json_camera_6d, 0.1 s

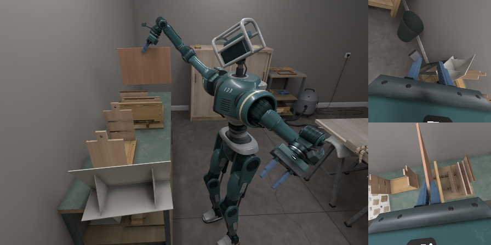R -269 -478 1331, -61 70 36, -9 -51 85, 6. L 285 193 675, -71 70 -3, -69 -69 19, 40. Base. Camera 840, 0 -87 -49
{"right": {"position": [-0.269, -0.478, 1.331], "rotation": [-0.784, -0.493, -0.378, -0.087, -0.515, 0.853], "gripper": 0.006}, "left": {"position": [0.285, 0.193, 0.675], "rotation": [-0.111, -0.156, -0.981, -0.695, -0.694, 0.189], "gripper": 0.040}, "base": [0.000, 0.000, 0.000]}

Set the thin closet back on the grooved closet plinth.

{"right": {"position": [-0.269, -0.479, 1.330], "rotation": [-0.783, -0.493, -0.378, -0.087, -0.515, 0.853], "gripper": 0.000}, "left": {"position": [0.285, 0.193, 0.675], "rotation": [-0.111, -0.157, -0.981, -0.694, -0.694, 0.190], "gripper": 0.040}, "base": [0.000, -0.002, 0.007]}
